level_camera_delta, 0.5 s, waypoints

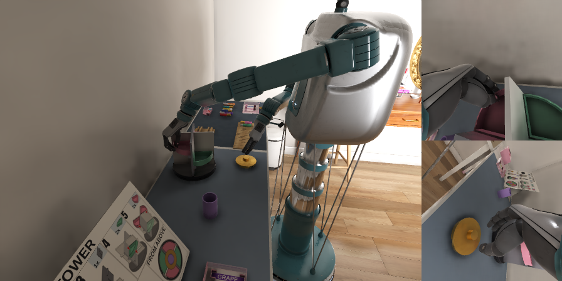R 164 581 940, -39 90 19, -43 0 -90, 44, tips 15 17 125, 24 77 126, 7 77 125. L -167 518 858, 4 99 11, 84 -9 54, 0, tips 15 -39 124, 24 -52 125, 7 -53 125. Base. Camera 1465, -1 49 87, 100 2 0

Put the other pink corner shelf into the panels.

R500500500500500500501t500500500i500500500m500500500 L500502501t501491497i499504499m500504498 B500500500
